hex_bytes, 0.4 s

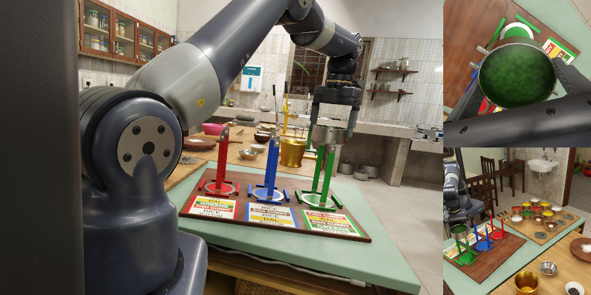R 319 83 735, -1 100 0, 68 0 -73, 95. Base. Camera 316, 2 22 98, 100 -9 0

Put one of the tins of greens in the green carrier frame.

8057FDB538008008003C8800800800
